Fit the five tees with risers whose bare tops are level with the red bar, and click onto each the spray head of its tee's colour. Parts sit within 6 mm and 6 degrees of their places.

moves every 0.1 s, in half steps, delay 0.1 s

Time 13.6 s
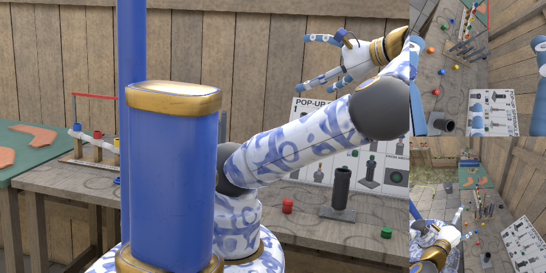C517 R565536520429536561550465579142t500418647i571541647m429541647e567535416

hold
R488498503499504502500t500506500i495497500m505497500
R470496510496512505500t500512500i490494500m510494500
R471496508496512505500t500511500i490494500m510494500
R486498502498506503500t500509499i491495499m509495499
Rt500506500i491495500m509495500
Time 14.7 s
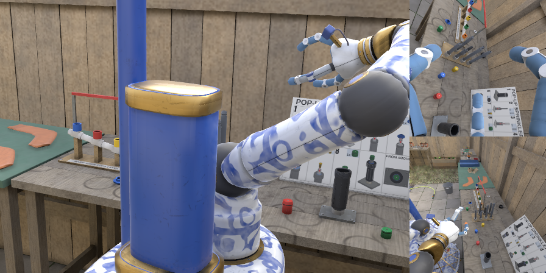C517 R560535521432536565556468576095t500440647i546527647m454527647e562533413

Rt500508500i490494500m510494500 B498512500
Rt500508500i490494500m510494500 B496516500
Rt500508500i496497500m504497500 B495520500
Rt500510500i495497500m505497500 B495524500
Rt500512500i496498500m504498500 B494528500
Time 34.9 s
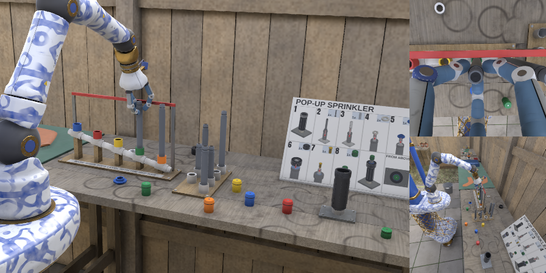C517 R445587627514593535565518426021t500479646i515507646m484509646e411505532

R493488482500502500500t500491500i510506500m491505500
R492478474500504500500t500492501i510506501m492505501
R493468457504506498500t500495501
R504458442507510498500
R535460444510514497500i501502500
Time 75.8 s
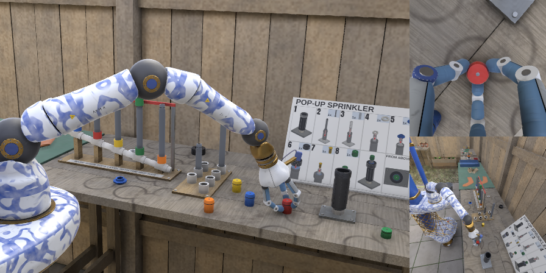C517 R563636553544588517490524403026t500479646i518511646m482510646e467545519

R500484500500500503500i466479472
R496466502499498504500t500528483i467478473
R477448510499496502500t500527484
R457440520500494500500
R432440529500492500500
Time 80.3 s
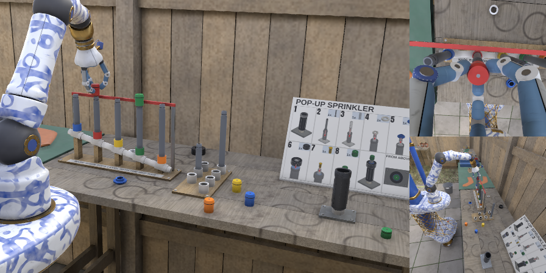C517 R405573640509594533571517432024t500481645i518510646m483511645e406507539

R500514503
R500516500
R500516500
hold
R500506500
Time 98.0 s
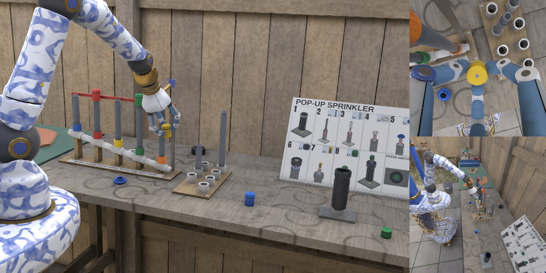C517 R468596602527589537546522414024t500479645i516511645m483510646e415501518

R410460522498480503500
R413458531495482504500
R419456543491484505500
R423456551487484507500e513506523
R428456558484486508500e526512538
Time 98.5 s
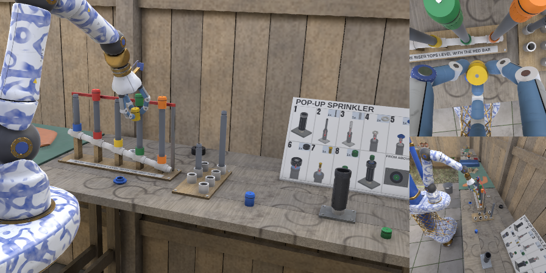C517 R442584609518591538560520423024t500479645i516511645m483510646e405498514

R432456562484488508500i470476475e530520553
R440460562485490506500
R452466559489494504500
R470478545495496504500
R485488529
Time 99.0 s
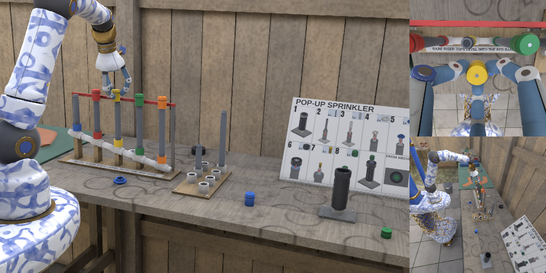C517 R425573625509596526567513427024t500479645i516510645m483510645e412503528

R497494513500498500500
hold
R500500500
R500500500
R502500501503500500500
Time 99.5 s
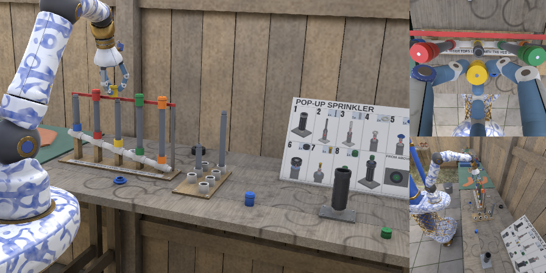C517 R423571629508596525568513428024t500479645i517510645m483510645e413505532

R507502513507500500500
R511504521510500500500
R511508521510500500500
R506510515508500499500
R502512507506500499500
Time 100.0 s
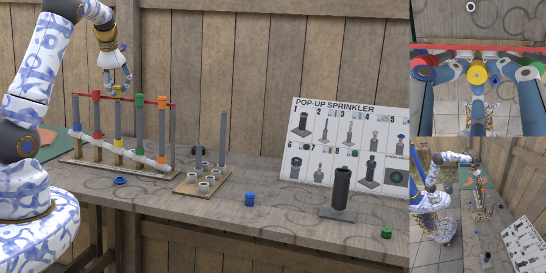C517 R425573633508595532568518429024t500479645i517510645m484510645e414506533

R500512500
R500514500t500528483m533479472
R500516500
R500510500
hold
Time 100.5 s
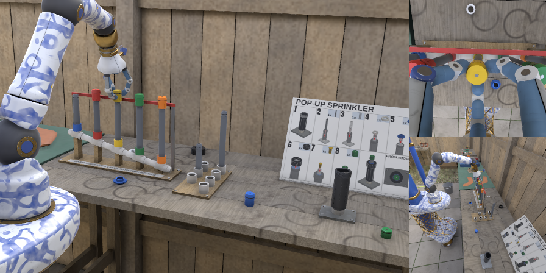C517 R425576634509594533568519429024t500479645i517509645m484510645e414506533

hold
R500510500
R499518502
R500514503i469479476
hold
hold
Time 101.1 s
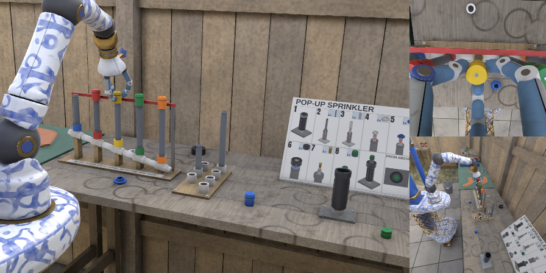C517 R425578634509594533568519429024t500478645i517509645m484510645e414506533

hold
Rt500515493i482488490m518488489
R500504500t500499500i499500500m501500500
R500502500i501500500m499501500
Rt500499500i501501500m499501500
R500500500t500499500i501501500m499501500
R500498500t500498500i501501500m498501500
Rt500491500i509506500m489506500
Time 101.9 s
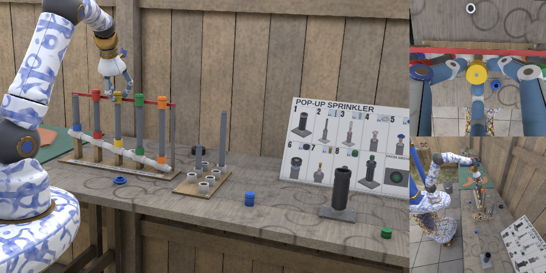C517 R425578634509594533568519429030t500475646i520511646m482511646e414506533

R500494500t500490500i509506500m489506500
R497482498t500493501i508505501m491505501
R496466492501502498500t500498501
R503452480504504498500
R514448465507508498500
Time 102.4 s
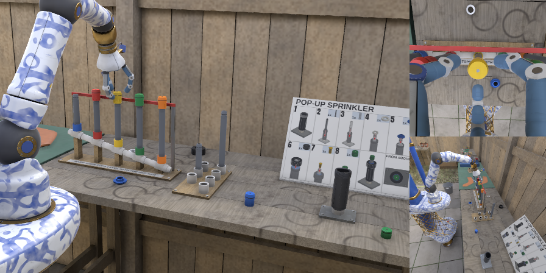C517 R425574633509594533568519429051t500466646i529517646m471517646e413505532

R542464449508510496500
R566486437509510495500
R583504435510514493500
R586516437510516493500
R585522442505516496500
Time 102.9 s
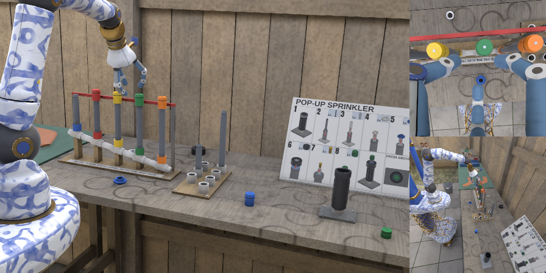C517 R441567618518589541560523424052t500466647i529517647m471517647e406498516

R585526445501518498500
R586530447501520498500
R586532447498520499500
R585536449498520499500
R583538451500520500500e531506499
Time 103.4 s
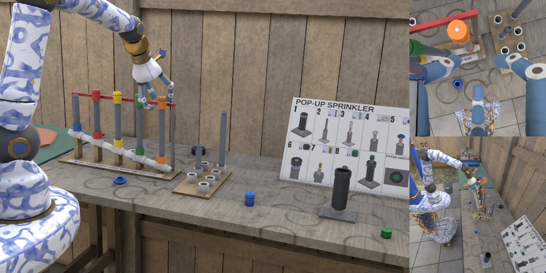C517 R463574604526588539548524415052t500466647i529517647m471517647e406498512

R583540451500520500500
R583542451498522499500
R581546454498522499500
R581548454501520498500
R581548454501520498500
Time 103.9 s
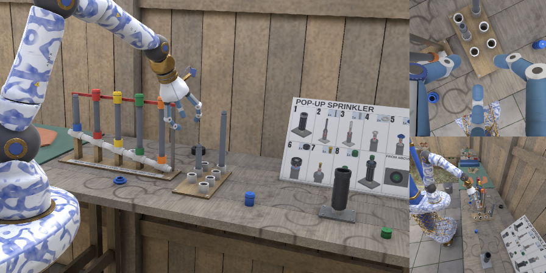C517 R489587589534588533528524407052t500466647i529517647m471517647e416500513

R578550454498520499500
R579552457498518499500
R579554457501518498500
R577558456501518498500e556530505
R575558459498514499500
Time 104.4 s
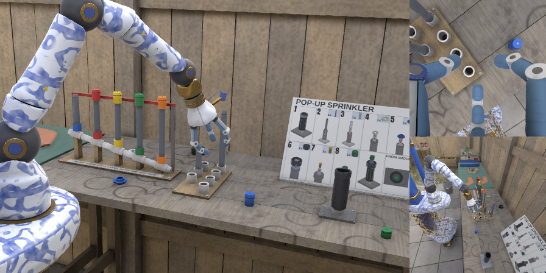C517 R509601578538588527513524404052t500466647i529517647m471517647e430506516

R575560459498512499500
R573562460501512498500
R565562464501510498500
R556556470498508499500
R539542479500506497500
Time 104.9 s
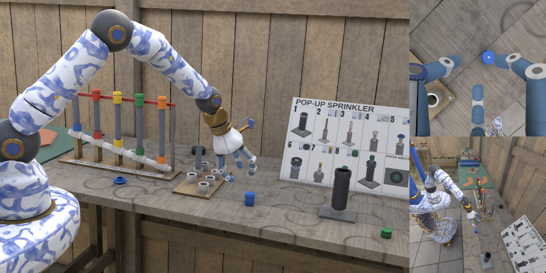C517 R531619566541589521500523403052t500466647i529517647m471517647e446517517

R521526489
R509510495
R503502500500500500500
hold
hold
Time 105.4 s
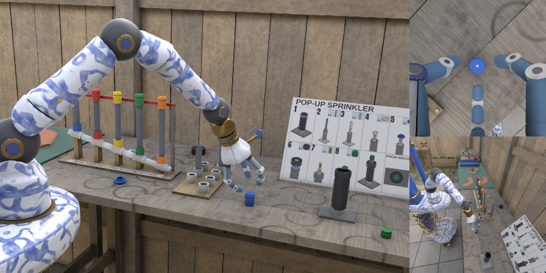C517 R535624563542588521499523403052t500466647i529517647m471517647e451522518

R503518502t500503500i497499500m502498500
R508538503t500505500i495497500m504497500
R506544502t500505500m504497500
R503540500t500505500i495497500m505498500
R500530500t500505500i495497500m505498500
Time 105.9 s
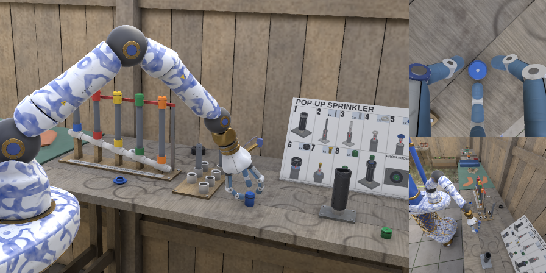C517 R537631564542588521499523403044t500470647i526515647m474515647e454526520

R500520500t500505500i495497500m505498500
R498512499t500505500i495497500m504497500
R500508500t500505500i495497500m504497500
Rt500505500i498499500m504497500
Rt500506498i492496497m507496497
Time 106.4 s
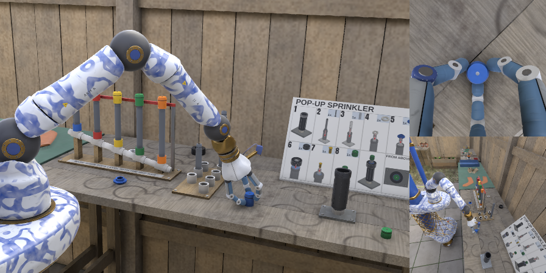C517 R537637564542588521499523403029t500477647i520511647m480512647e456528521

Rt500517492i478487487m521488488
Rt500527484i466480474m532481476
R500498500t500530481i464479470m535479472
R500484500499500502500i465479472
R496468502t500528483
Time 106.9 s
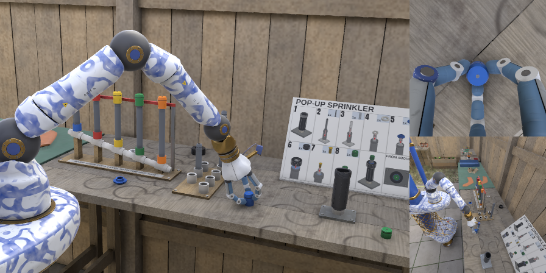C517 R537636564542588520498523403024t500481645i516511645m481510646e456528521

R480450507500498503500i467478473m536480472e478470486
R461440518499496502500e465458486
R438440528499494502500e451450495
R420448535500490500500
R412454536500488500500
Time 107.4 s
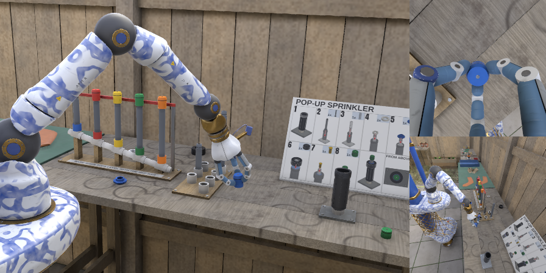C517 R528623567541589521501523403024t500481645i516511645m481510646e448519519

R411458537499488502500
R410460539499488502500i468477474m536481472
R408462540500486503500
R408464540500484503500
R410466539500484500500
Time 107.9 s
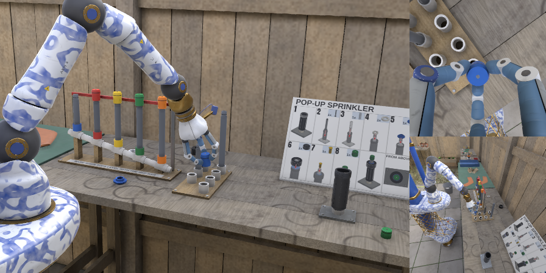C517 R500610579537589527514523404024t500481645i516511645m482511646e430507520

R408468540500484500500
R408468540499484502500
R408468540500482503500
R408468540500482503500
R410470539499482502500
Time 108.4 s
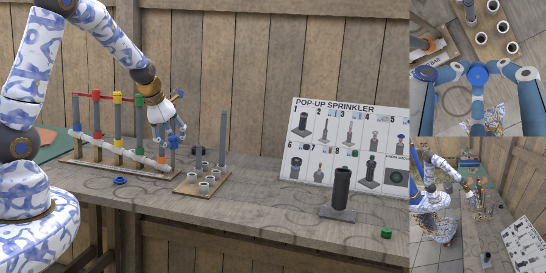C517 R475601590533589532529523407024t500481645i516511645m482511646e415500517

R408470540500480500500
R408470540500482500500
R408470540499482502500
R409470543500482503500
R410470545502482501500
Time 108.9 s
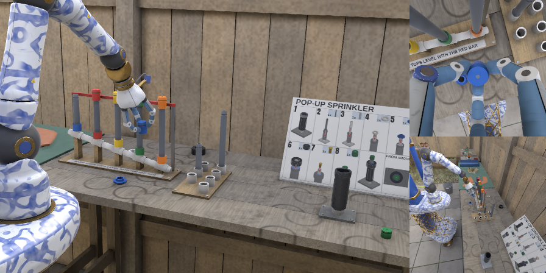C517 R448593602527589537545522414024t500481645i516511645m482511646e404498514

R409470543500482500500
R409472543499482502500
R410472545502482501500i468476474m536481471
R410472545502484501500e500502510
R409470546499484502500
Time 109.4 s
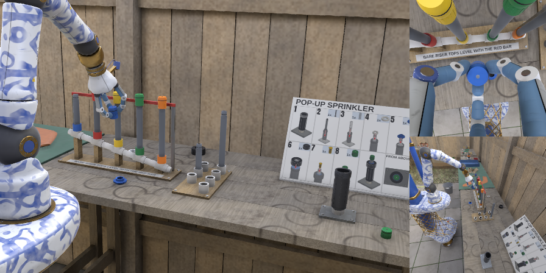C517 R422585614520589541559522423024t500481645i517511645m482511646e399497514

R413472547496486502500
R411472550492486504500
R413472554488488506500
R416472557484490508500
R419472559482490507500
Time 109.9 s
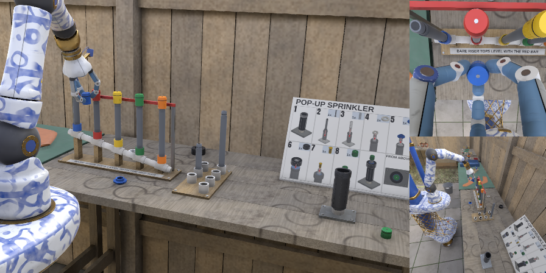C517 R397577627512593536568518429024t500481645i517510645m483511646e401500524

R430476562485492503500
R444480560489494504500
R468486548495496504500
R490494533
R498498516502498501500
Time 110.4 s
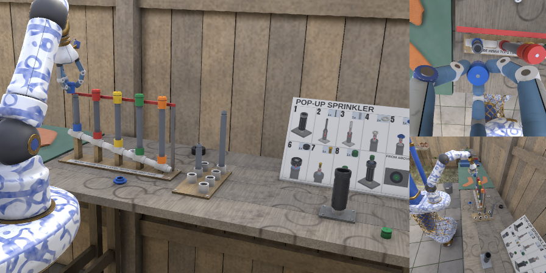C517 R383572642507597525571513431024t500481645i517510645m483511646e400511547

R501498506
hold
hold
R509502512506500499500
R513504523510500497500
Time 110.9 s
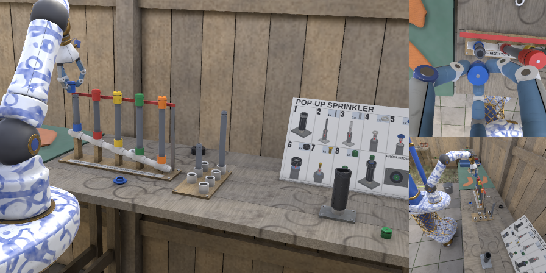C517 R383571643506596526572514432024t500481645i518510646m483511646e400512549

R511508521511500499500
R505510514508500499500
R502510507506500499500i466478473
R500514503
R500514500
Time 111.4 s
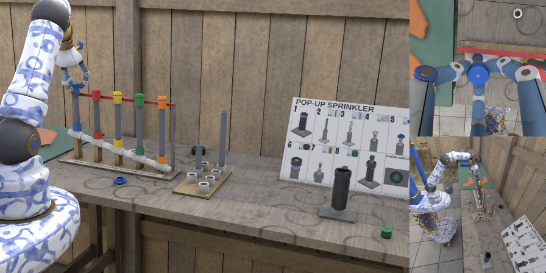C517 R385574648508594533572518433024t500481645i518510646m483512645e401512549

R501514498e509502502
R500510500
Ri466479473m534479472
R500506500
hold
R500508500
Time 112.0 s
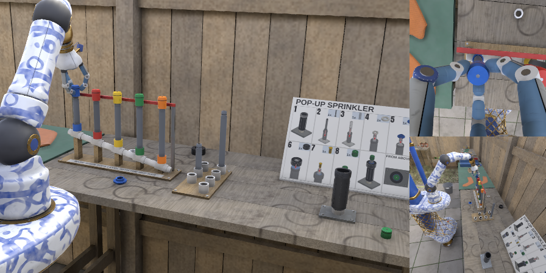C517 R385576648508594534572518433024t500481645i518510645m483511645e402512549

R502514501
R502520501
R500518503
hold
hold
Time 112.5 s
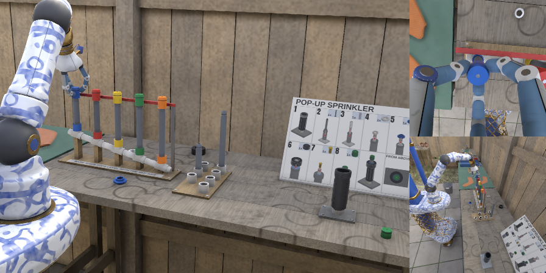C517 R385578648508594534572518433024t500480645i518510645m483511645e402513549

R502508501t500521488i472484482m527483481
R502506501t500508497i490494496m510494495
Rt500499500i500500501m500501500
R500504500t500499500i501501500m499501500
R500502500t500499500i501501500m499501500
R500498500t500498500i501501499m498501500
Rt500495500i505503500m495503500
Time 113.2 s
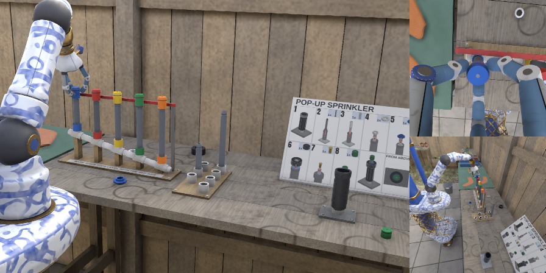C517 R385578648508594533572518433029t500478646i520511646m482512646e402513549

R500492500t500490500i509506500m490505500
R500472500503502502500i507505501m491504501
R500454500509506505500t500495501i504503500m494502501
R500454497515510509500
R501464496519512512500
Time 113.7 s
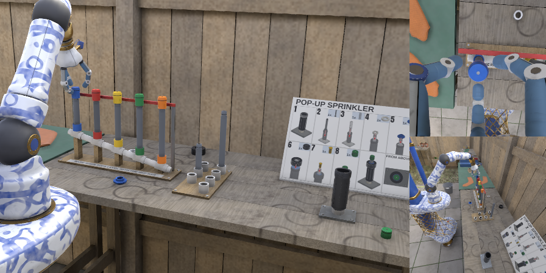C517 R385572648507593536570521432049t500468646i528516647m472517646e402511547

R502480497514508508500t500499500
hold
hold
hold
R498500499t500501500
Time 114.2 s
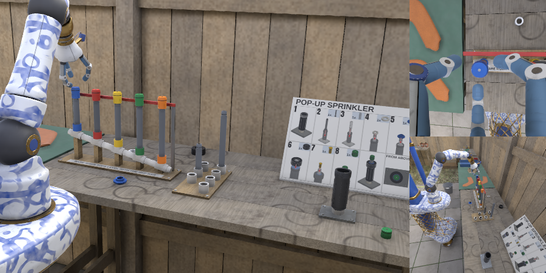C517 R385567648504589545565532431050t500467647i528516646m472517647e402507541

Rt500510502i497499502m502498502
Rt500530501i494499506m505496506
Rt500549493i488497508m510493508
Rt500552484i486496506m512492506
Rm510494503
hold
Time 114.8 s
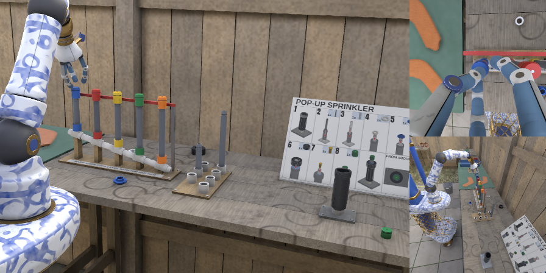C517 R385567648504589545565532431026t500513643i520515655m478512655e402507541

Rt500506496
Rt500499501i497498497m504498496
Rt500492505i497496485m507496485
Rt500476513i497495467m505498467
Rt500477511i506499459m496503459
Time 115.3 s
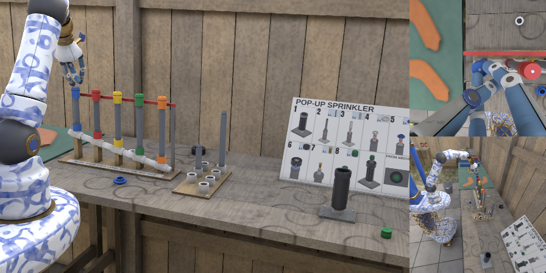C517 R385567648504589545565532431019t500527635i509509651m489505651e402507541

Rt500480509i507502471m491506469
Rt500484508i504504481
Rt500491504i503503496m497504496
Rt500495501i502502497m498501497
R500500500500502500500t500497501
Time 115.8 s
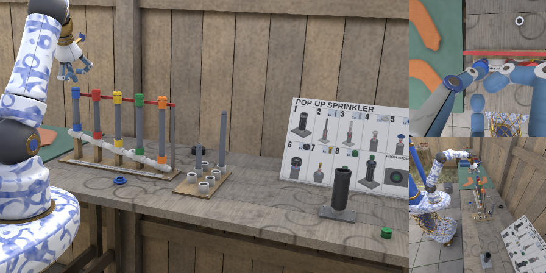C517 R385567648504589545565532431010t500503646i515509611m484509610e402507541

R498506499506506505500m500500498
R498514496514508508500
R501514496511506506500
R501514498
R502520501
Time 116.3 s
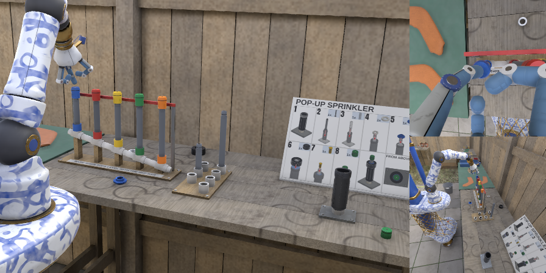C517 R384569647503587550560538430009t500500647i516510609m484509608e402506538

R500524500
R501526498
R502536501
R502536501
hold
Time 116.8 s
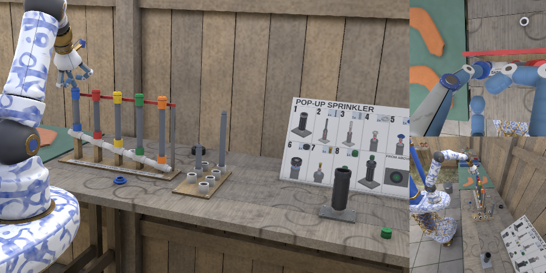C517 R384573647502586552560540431009t500499647i516510609m484509608e401505538

hold
hold
R502508504t500501500
R506490502
R521480496497502500500
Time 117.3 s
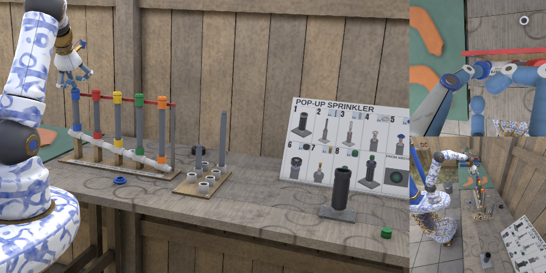C517 R385573647502586551560539430009t500500647i516510609m484509608e401506537

R541474483
R563484478500504500500e521488473
R575496475500506500500
R565502477
R546504483498502499500
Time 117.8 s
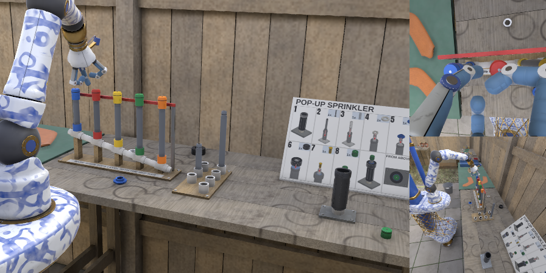C517 R399569642504586550557539428009t500501647i516510609m484509608e405503532

R527510491
R511516496
R504520498
R501522498
R501532498t500499500
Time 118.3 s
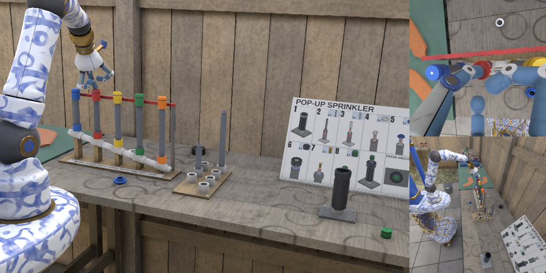C517 R404571641505586550557539428009t500501646i516510609m484509608e406502529

R502540501
R500538503
R500532500t500501501
hold
hold
R502510504
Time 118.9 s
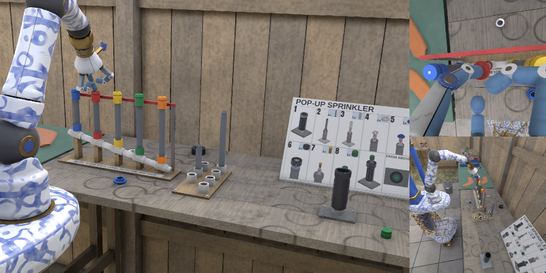C517 R404573640505585552557540428009t500500646i516510609m484509608e406502529

R506492502
R521480496497502500500t500501501
R542472485500504500500
R563482478500504500500
R575496475500504500500t500500499
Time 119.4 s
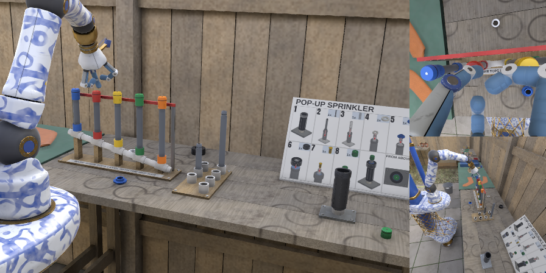C517 R409569639505586550556539427009t500501647i516510609m484509608e407502527

R565502477500504500500
R546504483
R525510491500502500500t500499500
R511516496
R504520498
